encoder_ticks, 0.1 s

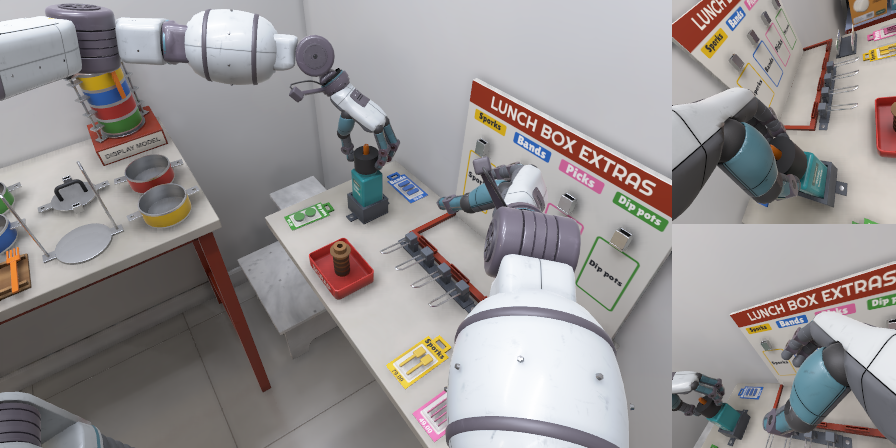R joints 63 35 -65 94 68 -33 62, 737 82 1084, -11 81 -57, 99 14 0, 84, tips 21 6 153, 30 110 155, 6 110 155. L joints 64 64 -70 85 98 -47 -36, 697 415 950, 0 0 -100, -70 72 0, 50, tips 21 -22 153, 30 -93 155, 5 -92 155. Torso joints 569. Base. Camera 348 -366 1576, 23 68 -70, 92 -38 -7
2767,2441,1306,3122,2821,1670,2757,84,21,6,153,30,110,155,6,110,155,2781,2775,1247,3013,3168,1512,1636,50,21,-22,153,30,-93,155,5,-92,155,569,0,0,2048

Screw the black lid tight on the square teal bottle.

2768,2442,1306,3123,2822,1670,2756,84,21,6,153,30,111,155,6,110,155,2745,2719,1346,2925,3247,1351,1367,35,22,-45,149,30,-78,152,6,-84,153,569,0,0,2048
